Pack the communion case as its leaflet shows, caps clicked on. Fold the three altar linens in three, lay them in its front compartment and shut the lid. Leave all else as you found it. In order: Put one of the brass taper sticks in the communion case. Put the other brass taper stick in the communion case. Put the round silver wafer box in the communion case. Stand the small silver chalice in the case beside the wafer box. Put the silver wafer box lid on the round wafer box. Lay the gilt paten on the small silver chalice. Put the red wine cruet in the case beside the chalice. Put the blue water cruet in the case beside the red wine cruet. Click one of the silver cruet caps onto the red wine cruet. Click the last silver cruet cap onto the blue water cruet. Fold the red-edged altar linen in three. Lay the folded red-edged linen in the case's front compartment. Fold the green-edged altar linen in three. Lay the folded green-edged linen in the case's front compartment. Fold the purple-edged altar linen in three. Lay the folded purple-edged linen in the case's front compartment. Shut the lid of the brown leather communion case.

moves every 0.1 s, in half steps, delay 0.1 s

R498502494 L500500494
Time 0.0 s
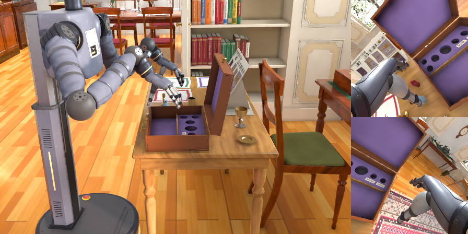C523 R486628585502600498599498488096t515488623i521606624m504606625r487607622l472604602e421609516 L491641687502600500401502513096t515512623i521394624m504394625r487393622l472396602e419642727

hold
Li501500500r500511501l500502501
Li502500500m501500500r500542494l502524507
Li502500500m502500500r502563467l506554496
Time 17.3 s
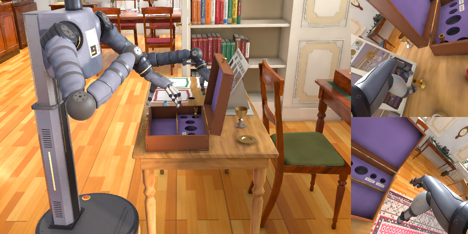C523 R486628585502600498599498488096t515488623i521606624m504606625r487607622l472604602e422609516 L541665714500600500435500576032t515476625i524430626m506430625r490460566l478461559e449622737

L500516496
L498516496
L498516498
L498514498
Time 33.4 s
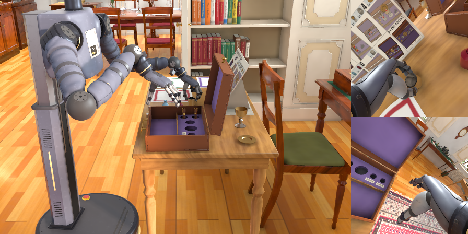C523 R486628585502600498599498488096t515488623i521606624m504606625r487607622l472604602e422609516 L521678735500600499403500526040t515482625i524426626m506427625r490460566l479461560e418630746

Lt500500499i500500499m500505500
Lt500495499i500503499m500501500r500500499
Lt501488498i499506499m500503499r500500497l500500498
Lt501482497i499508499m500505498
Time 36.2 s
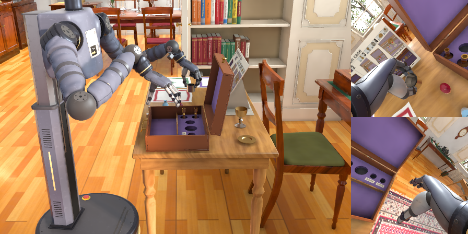C523 R486628585502600498599498488096t515488623i521606624m504606625r487607622l472604602e422609516 L519651708500600500403500526036t515480624i524428626m506429625r490457556l478458551e428629744

L493502408
L493502410
L493504410
L493504410
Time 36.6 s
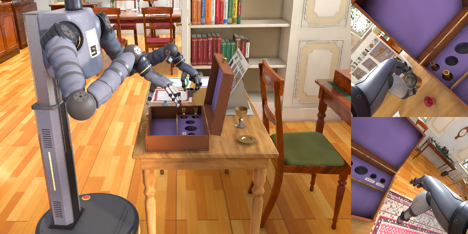C523 R486628585502600498599498488096t515488623i521606624m504606625r487607622l472604602e422609516 L517651689500600500403500526036t515480624i524428626m506429625r490457556l478458551e433634733

L493502410
L493502410
L497504410
L499504412
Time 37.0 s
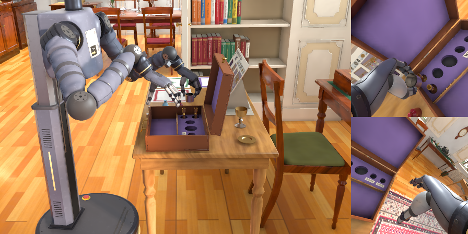C523 R486628585502600498599498488096t515488623i521606624m504606625r487607622l472604602e422609516 L516651670500600500403500526036t515480624i524428626m506429625r490457556l478458551e439638721

L499512420
L499526434
L499544456
L500560478t503482496i498511498
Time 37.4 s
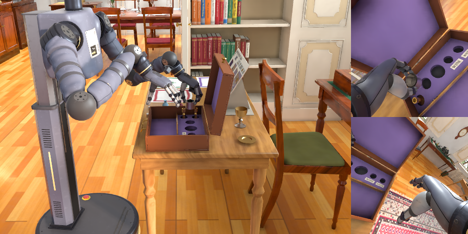C523 R486628585502600498599498488096t515488623i521606624m504606625r487607622l472604602e422609516 L516656656500600500403500526036t515480624i524428626m506429625r490457556l478458551e441640711

L498562492
L498554496
L498540498
L500526498
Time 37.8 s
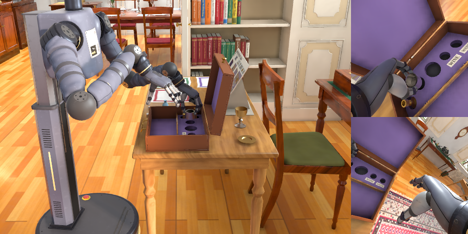C523 R486628585502600498599498488096t515488623i521606624m504606625r487607622l472604602e422609516 L516668656500600500403500526036t516480624i524428626m506430625r490457556l478458551e436643711

L500516498
hold
hold
hold
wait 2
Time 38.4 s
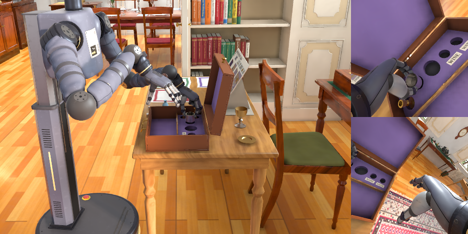C523 R486628585502600498599498488096t515488623i521606624m504606625r487607622l472604602e422609516 L516669656500600500403500526036t516480624i524428626m506430625r490457556l478458551e436643711

L500504498t500482496m500507498
hold
L500504498
hold
hold
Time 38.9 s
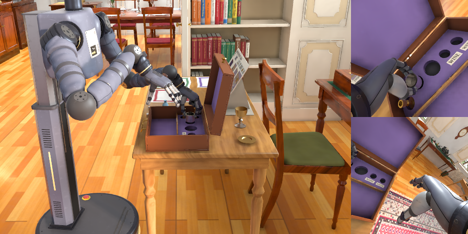C523 R486628585502600498599498488096t515488623i521606624m504606625r487607622l472604602e422609516 L516670656500600500403500526036t515480624i524428626m506429625r490457556l478458551e436643711

hold
L500504496
hold
L500508496
L502510496
L500512496
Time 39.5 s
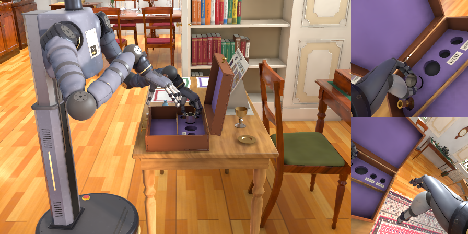C523 R486628585502600498599498488096t515488623i521606624m504606625r487607622l472604602e422609516 L516671656500600499403500526036t515480624i524428626m506429625r490457556l478458551e435643711

L500512498
L498514498
L500514498
L500516498
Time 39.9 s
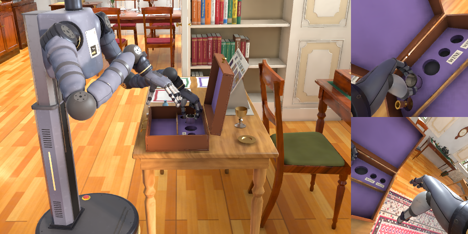C523 R486628585502600498599498488096t515488623i521606624m504606625r487607622l472604602e422609516 L516673656500600499403500526036t515480624i524428626m506429625r490457556l478458551e435643711

L498514498
L498514498
L500514496
L500514496
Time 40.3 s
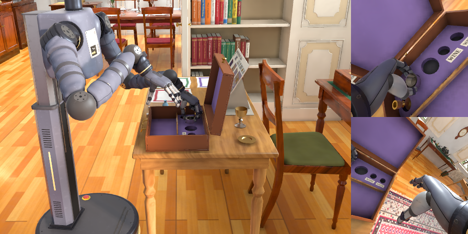C523 R486628585502600498599498488096t515488623i521606624m504606625r487607622l472604602e422609516 L516675656500600499403500526036t515480624i524428626m506429625r490457556l478458551e434644711

L500514498
L498514498
L498514498t503482496
R500502494500500500500 L500500498
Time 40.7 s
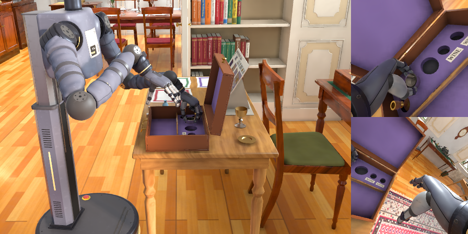C523 R486627585502600498599498488096t515488623i521606624m504606625r487607622l472604602e422609516 L516676655501600499403501526036t515480624i524428626m506429625r490457556l478458551e433644711

hold
R502504496
hold
hold
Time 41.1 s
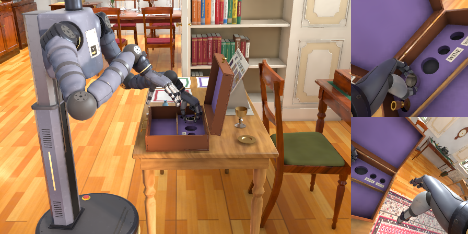C523 R486627585502600497599498488096t515488623i521606624m504606625r487607622l472604602e422609516 L516676656500600499403500526036t516480624i524428626m506430625r490457556l478458551e434644711

R500506494
Lt500491499i499506499m500504499
Lt501500500i500501500m500501500
Lt500501500i500498500m500498500
Lt500502500i500497500m500497500
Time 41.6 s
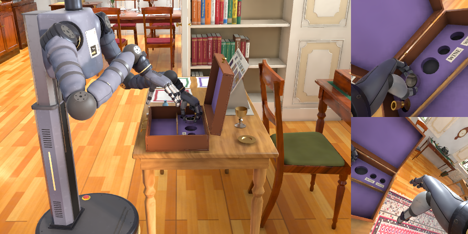C523 R486627585502600497599498488096t515488623i521606624m504606625r487607622l472604602e422609516 L516676656500600499403500526039t516482625i524427626m506429625r490457556l478458551e434644711

Lt500503500i500496500m500496500
Lt500506500i500493500m500491500r500501502l500501501
Lt499504500m500490500r500504504l501502505
Lm500490500r500501505l500501503
